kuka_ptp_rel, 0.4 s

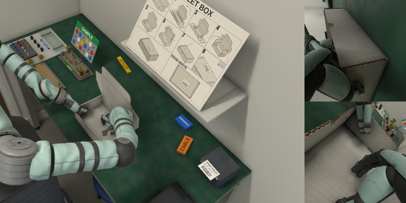R joints 68 33 -91 76 114 -34 -36, 458 -23 15, 0 0 -100, 10 100 0, 53, tips 12 6 105, 18 71 106, 4 71 105. L joints 39 54 -77 113 0 -36 23, 424 117 36, 70 6 -72, -10 99 -2, 5, tips 8 -31 103, 18 -45 106, 3 -52 102. Torso joints 298. Base. Camera 11 -763 1216, 45 47 -76, 77 -63 6

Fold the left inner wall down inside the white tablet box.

R: PTP_REL {A1 -0.05, A2 -0.05, A3 0.06, A4 -0.13, A5 0.11, A6 -0.08, A7 -0.12}
R: GRIP(53.6)
R: SET_index({index_x -0.1, index_y 1.0, index_z 0.0})
R: SET_middle({middle_x 0.2, middle_y 1.1, middle_z 0.3})
L: PTP_REL {A1 4.74, A2 1.61, A3 -3.12, A4 -1.51, A5 1.63, A6 6.67, A7 -3.72}
L: GRIP(6.2)
L: SET_thumb({thumb_x -9.5, thumb_y 25.4, thumb_z 11.3})
L: SET_index({index_x 2.0, index_y -24.3, index_z 12.0})
L: SET_middle({middle_x 0.0, middle_y 1.0, middle_z -1.3})
SET_base({forward -0.3, left 0.0, turn_left 0.02})
